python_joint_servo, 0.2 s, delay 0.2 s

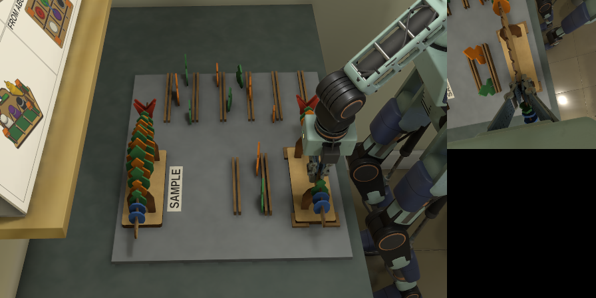R joints -75 49 -42 100 27 52 118, 394 294 110, 1 -22 -98, -100 9 -3, 3. Torso joints 403. Base. Camera 672 1150 1097, -6 -69 -72, -99 10 -1
arm.servo_j([-1.308, 0.851, -0.735, 1.746, 0.463, 0.908, 2.063])
arm.gripper.move(0.003)
torso.move(0.403)
base.move(0.000, 0.000, 0.000)

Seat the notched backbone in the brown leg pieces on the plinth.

arm.servo_j([-1.307, 0.848, -0.735, 1.748, 0.463, 0.910, 2.063])
arm.gripper.move(0.000)
